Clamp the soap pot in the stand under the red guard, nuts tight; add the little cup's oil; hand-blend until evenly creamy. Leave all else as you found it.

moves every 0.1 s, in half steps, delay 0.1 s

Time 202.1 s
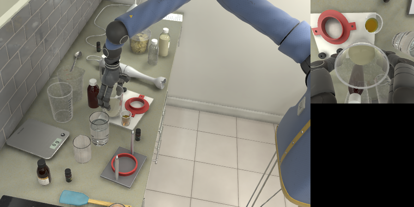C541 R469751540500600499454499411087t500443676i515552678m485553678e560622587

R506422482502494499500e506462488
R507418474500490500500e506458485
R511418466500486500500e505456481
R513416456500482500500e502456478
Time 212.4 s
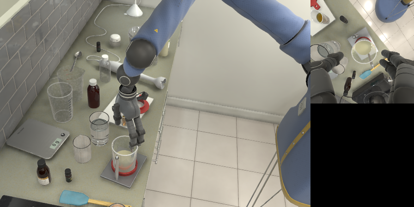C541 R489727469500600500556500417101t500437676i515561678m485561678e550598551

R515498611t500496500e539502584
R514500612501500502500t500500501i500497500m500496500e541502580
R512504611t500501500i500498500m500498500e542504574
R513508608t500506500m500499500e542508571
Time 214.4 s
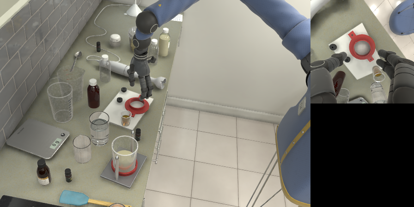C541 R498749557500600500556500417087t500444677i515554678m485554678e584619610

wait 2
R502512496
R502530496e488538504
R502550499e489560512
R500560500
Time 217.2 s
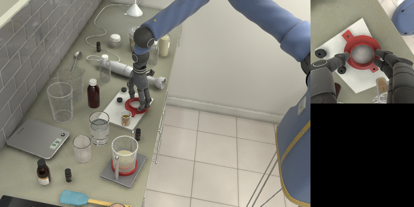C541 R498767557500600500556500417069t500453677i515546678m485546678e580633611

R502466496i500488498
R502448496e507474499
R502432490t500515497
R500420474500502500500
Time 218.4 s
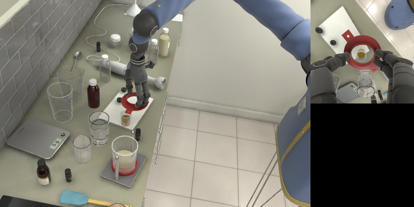C541 R495735527500600500552500415069t500454676i515545678m485545678e572616598

R492462398500502500500e458484444
R491468397500504500500e457480437
R491472397e461460423
R491482397500502500500e462462421
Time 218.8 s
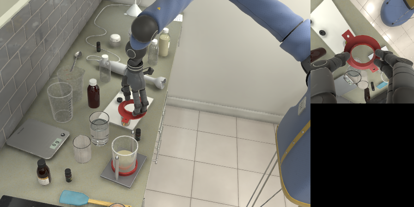C541 R493728506500600501550501414069t500454676i515545678m485545678e563611585

R493488395500502500500e458484426
R490494395498502501500e456502430
R490496395498502501500e458508429
R493498395498504501500e458510426
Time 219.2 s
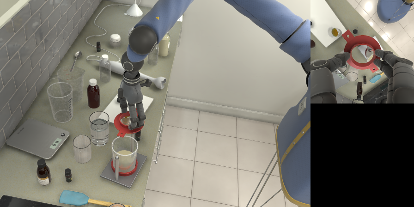C541 R490727484500600501549501413069t500454676i515545678m485545678e554605568

R494500400e459512427
R494504423e469512443
R497510451500500500500
R500506477
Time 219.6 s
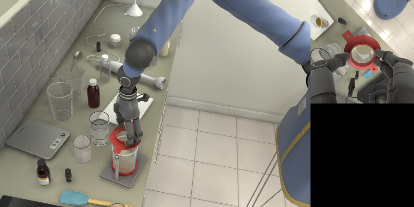C541 R489728466500600501548501412069t500454676i515545678m485545678e547606553

hold
R503498497
R503498497
hold
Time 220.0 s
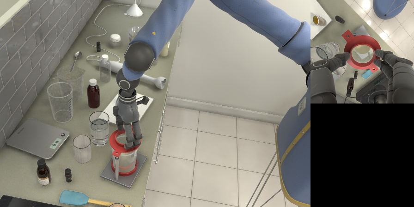C541 R489729464500600501548501412069t500454676i515545678m485545678e546607551

hold
hold
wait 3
R502500499
R500502497
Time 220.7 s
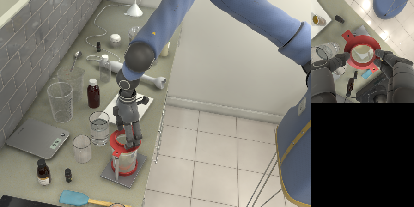C541 R489729464500600501548501412069t500454676i515545678m485545678e546607551

R500506497
R500508497
R502510499
R502508499
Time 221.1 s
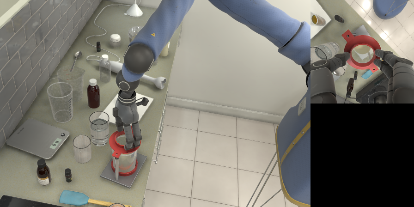C541 R488730464500600501548501412069t500454676i515545678m485545678e545608550

R503508497
R503508497
R500510497
R500508497
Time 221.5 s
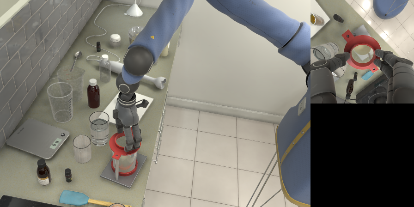C541 R489733464500600501548501412069t500454676i515545678m485545678e545610551

R503508497
R503508497
R503510497
R502510496
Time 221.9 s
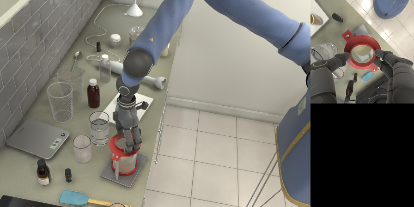C541 R488735464500600501548501412069t500454676i515545678m485545678e544611551

R502496499
R502496499
hold
hold
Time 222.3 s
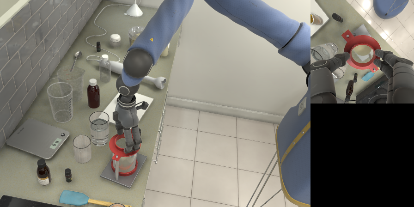C541 R488735465500600500548501412069t500453676i515545678m485545678e544612551

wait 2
R502498496t500511499i500492499m500492499
R502498496500502500500t500503500i500498500m500498500
Rt500499500i500501500m500501500
Rt500498500i500502500m500502500
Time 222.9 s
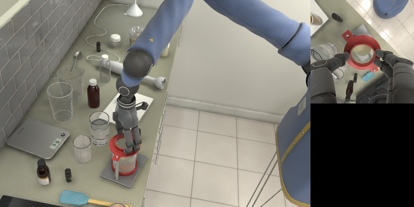C541 R488735464500600500547500412070t500452676i515545678m485545678e544612551

Rt500497500i500503500m500503500
Rt500496500i500505500m500505500
Rt500494500i500507500m500506500
Rt500496500i500505500
hold
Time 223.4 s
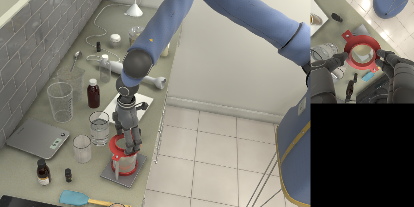C541 R488735464500600500547500412082t500447676i515552678m485551678e544612551

hold
R502494499
R502484499
R503470497
R502454496
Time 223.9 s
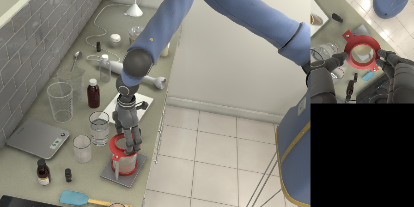C541 R488734464500600500547500412084t500446676i515553678m485553678e544611551

R502446496
R502452496
R503466497
R502482499
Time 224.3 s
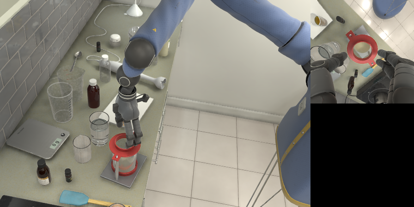C541 R489725464499600500547500412084t500446676i515553678m485553678e546606551

hold
hold
hold
hold
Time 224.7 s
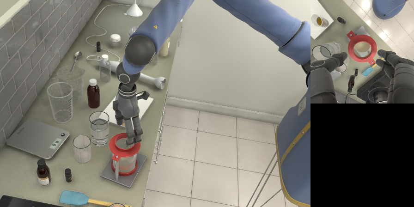C541 R488723464500600500547500412084t500446676i515553678m485553678e547605551

R500488510t500505500i500495500m500495500e505494506
R497484528500502500500t500512500i500488500m500488500e512490518
R495490561500504500500t500512500i500488500m500488500
R493506590500506500500t500512500i500488500m500488500
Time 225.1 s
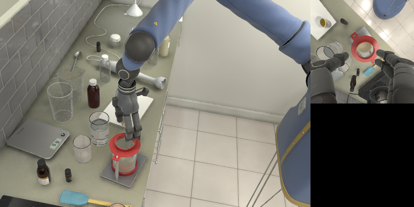C541 R488721469500600500546500411071t500453677i515546678m485546678e548603553

R489514607500508500500t500512500i500488500m500488500
R488516610500508500500t500511500i500488500m500488500e528516570
R489516607500508500500t500503500i500497500m500497500e530512563
R490514606500508500500t500502500i500498500m500498500
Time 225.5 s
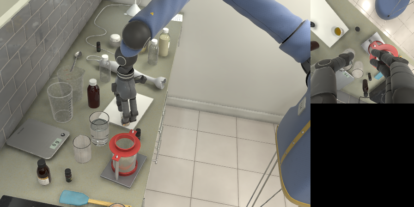C541 R485724492500600500541500409043t500467677i515533678m485532678e554606568

R490516606502508499500t500503500i500498500m500498500
R489514607501508502500t500509498i500493499m500493499
R488516610501508502500t500502500i500499500m500499500e530516553
R490518608500508500500t500506499i500495499m500495499e529516549
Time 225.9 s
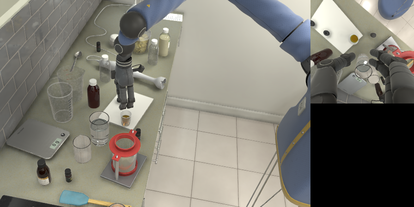C541 R482728515500600499536500407035t500471676i515529678m485529678e561609581

R490516606502508499500t500497501i500501501m500501501e527518543
R489518607503508500500e525522541
R489518607501508502500e524522540
R489520607501508502500m500501500e523522538
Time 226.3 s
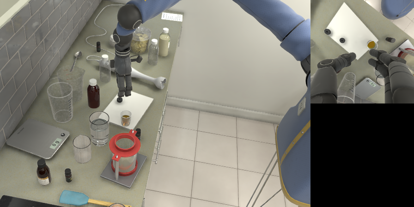C541 R479733538500600500530500405037t500470676i515529678m485529678e568612592

R491526600501508502500e518526532
R492532589501506502500
R494550566500504500500
R495566542
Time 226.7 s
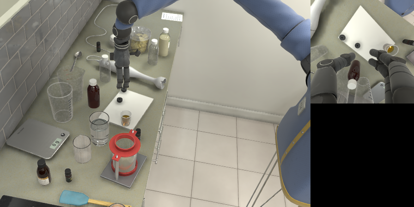C541 R477739559500600499526499403038t500469677i515530679m485530678e573617599

R498570520503502500500
R498556504e486532498
R502530496
hold
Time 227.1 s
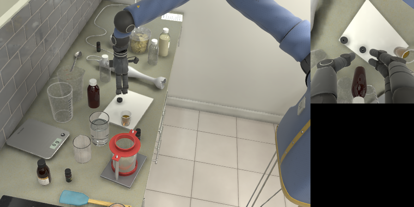C541 R476753563501600500525500403038t500469677i515530679m485530678e571625601

hold
hold
hold
hold
hold
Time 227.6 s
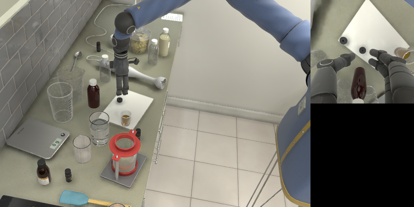C541 R476753563500600500525500403038t500469677i515530679m485530678e571625601

R503496497
hold
hold
R500516497
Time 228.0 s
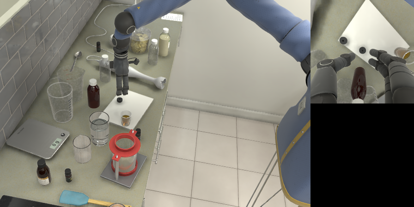C541 R476753563500600500525500403038t500469677i515530679m485530678e571625601

R500536497
R502552496e485560504
R502554496e488566507
R503546497
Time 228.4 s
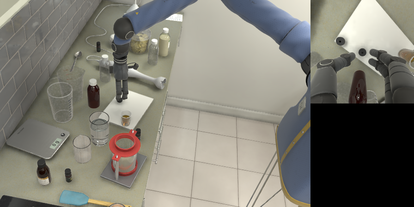C541 R476762563501600500525500403038t500469677i515530679m485530678e570630601

R500526497
R502508496
R503500497
hold
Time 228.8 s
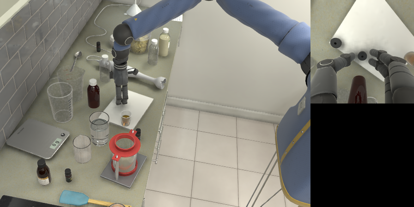C541 R476768563500600500525500403038t500469677i515530679m485530678e569637602

hold
hold
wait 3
R500498497
R500502497
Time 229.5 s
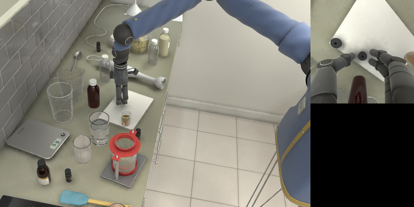C541 R476768563500600500525500403038t500469677i515530679m485530678e569637602

R502506496
R503506497
R503506497
hold
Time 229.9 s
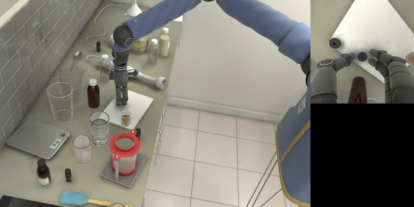C541 R476769563500600500525500403038t500469677i515530678m485530678e568638602

R502496499
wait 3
Ri500500499
hold
hold
R502494496
R502492496t500505500i500496500m500495500
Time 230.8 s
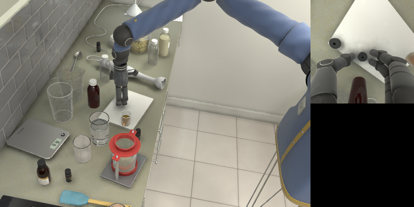C541 R476769563500600500525500403038t500469677i515530678m485530678e568638602

hold
R502496499t500505500m500495500
Rt500505500i500496501m500495500
Rt500505500i500496501m500495500
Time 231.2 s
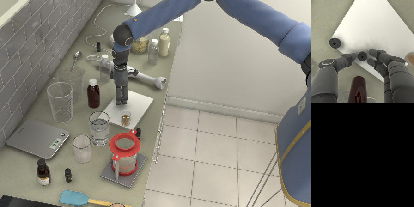C541 R476769563500600500525500403029t500474677i515526678m485525678e568637602

Rt500505500i500496500m500495500
Rt500505500i500494500m500495500
Rt500502500i500494500m500499500
Rt500499500
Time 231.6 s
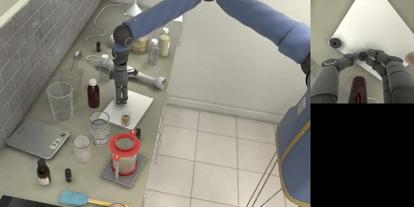C541 R476769563500600500525500403020t500479677i515522678m485521678e568637602

Rt500503499i500499499m500497499
Rt500507497i500498498m500495498
Rt500509497i500497498m500494498
hold
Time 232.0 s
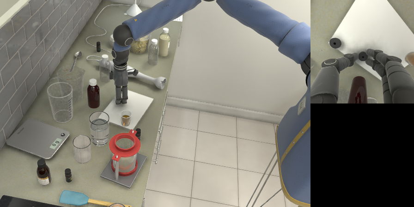C541 R476769563500600500525500403019t500479677i515520678m485520678e568637602

Ri500495499
Rm500494498
hold
Ri500495498
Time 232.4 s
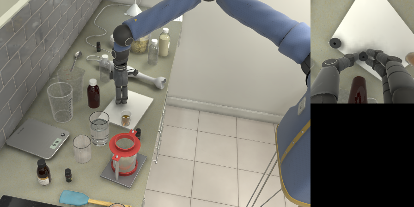C541 R476769563500600500525500403017t500480676i515520678m485520678e568637602

R503490497t500509497i500493498m500491498
R503476497t500513495i500490496m500489496
R502458499
R500440497t500513495m500489496
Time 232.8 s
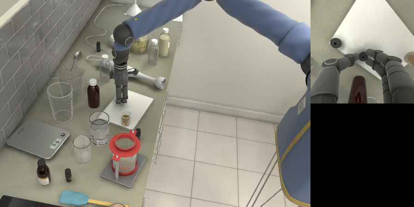C541 R476767563500600500525500403016t500480676i515519678m485520678e569637602

R502424496t500514495m500489496
R502408490e508454494
R501404479500496500500i500490497m500488496
R503414462500490500500t500515494
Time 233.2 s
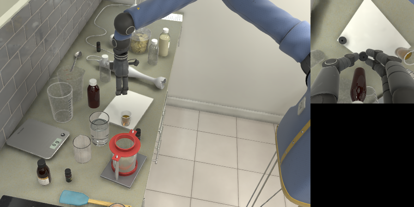C541 R476752563500600500525500403016t500481676i515519677m485519678e572629603

R505432442500484500500
R506452421500476497500i500489496
R505466404500470497500e468476457
R505476391502468499500e463478450
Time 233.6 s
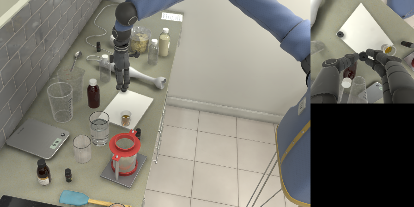C541 R477738551500600500536500407016t500481676i515519678m485519678e571620599

R506478387500468500500e465478451
R506478387500468500500
R506478390500468500500
R506482390500468500500
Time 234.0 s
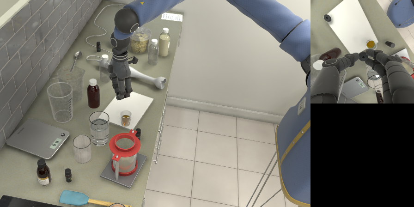C541 R478733529500600500556500417016t500481676i515519678m485519678e564615588

R508484388497468500500e464488442
R506484387497468500500
R506484387500468500500
R506488387500468500500
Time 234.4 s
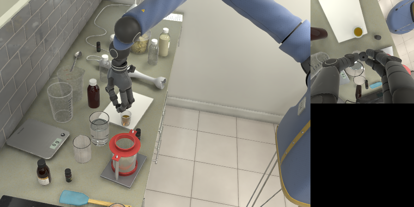C541 R479730506500600500574500433016t500481676i515519678m485519678e556611576

R506488387500468500500e465490428
R506488387498468501500e467488424
R506486387498468501500
R506488387499468498500
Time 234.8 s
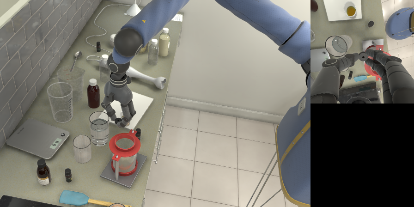C541 R480728482500600500588500452016t500481676i515519678m485519678e549608560

R508488388500468500500
R506488387498468501500e474492413
R506488395498472501500
R505488417500478500500
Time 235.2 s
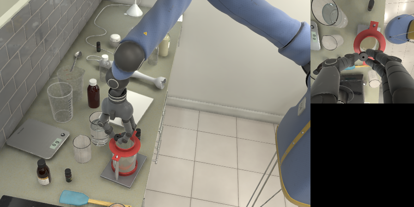C541 R481726458500600500597500475016t500481676i515519678m485519678e543606542

R504492445500484500500
R504496473
R502498493498498501500
hold
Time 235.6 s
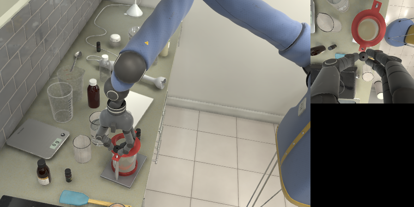C541 R482725446500600500599500486016t500481676i515519678m485519678e541604532

hold
hold
hold
hold
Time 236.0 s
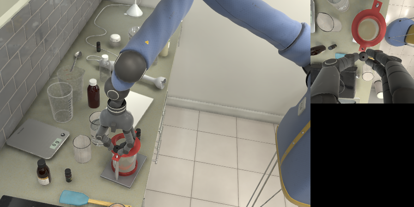C541 R481725446500600500599500486016t500481676i515519678m485519678e541605533

hold
hold
hold
R501510504
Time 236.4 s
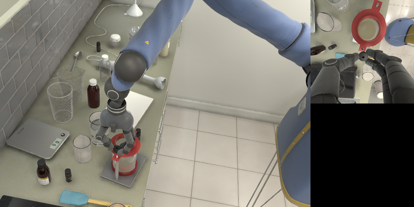C541 R481725446500600500599500486016t500481676i515519678m485519678e541605533

R500524510
R500534510
R502532506
R503520500
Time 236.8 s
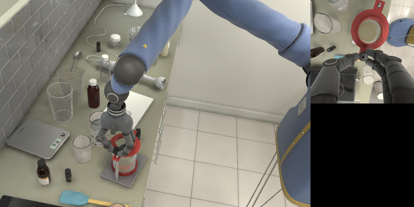C541 R481731448500600500599500486016t500481676i515519678m485519678e540607534

hold
hold
hold
R502498499
